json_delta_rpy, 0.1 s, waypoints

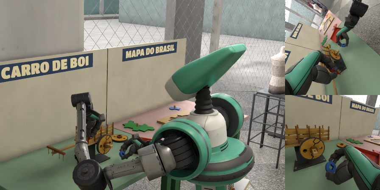R 475 -143 72, 68 14 -72, 53 -78 34, 31, tips 15 22 124, 24 67 126, 6 69 125, -10 42 56, -22 42 51. L 519 59 224, 34 -6 -94, 9 100 -3, 2, tips 15 -38 124, 23 -52 125, 6 -57 125, -10 -43 56, -22 -42 51. Camera -372 1251 817, 46 -85 -27, -87 -49 4

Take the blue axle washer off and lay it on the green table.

{"right": {"position": {"x": -1.8, "y": -4.1, "z": -3.5}, "rotation": {"roll": -1.5, "pitch": 4.8, "yaw": 2.3}, "grip": 0.17, "thumb": {"thumb_x": 0.8, "thumb_y": 17.1, "thumb_z": -3.7}, "index": {"index_x": -1.4, "index_y": -8.6, "index_z": -2.1}, "middle": {"middle_x": -0.3, "middle_y": -7.6, "middle_z": -3.0}, "ring": {"ring_x": 0.5, "ring_y": -1.3, "ring_z": 1.0}, "little": {"little_x": 0.3, "little_y": 0.0, "little_z": -0.1}}, "left": {"position": {"x": 0.3, "y": 0.1, "z": -0.5}, "rotation": {"roll": -0.1, "pitch": 0.4, "yaw": 0.3}, "grip": 0.00, "thumb": {"thumb_x": -1.7, "thumb_y": -12.2, "thumb_z": -4.2}, "index": {"index_x": -0.4, "index_y": 0.7, "index_z": -0.3}, "middle": {"middle_x": -0.1, "middle_y": 10.8, "middle_z": -5.5}, "ring": {"ring_x": -0.1, "ring_y": -0.2, "ring_z": -0.2}, "little": {"little_x": 0.3, "little_y": 0.0, "little_z": 0.0}}}
